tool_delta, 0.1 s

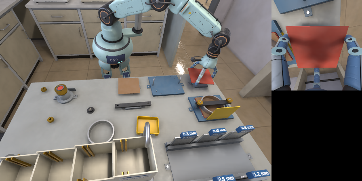R 431 565 611, 2 100 0, 57 -1 82, 142, tips 0 -84 146, 73 44 145, -61 36 147. Base. Camera 1457, 3 76 64, 100 -4 0

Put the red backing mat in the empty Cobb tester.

R530471475500501532487t500512504i486490506m512493502
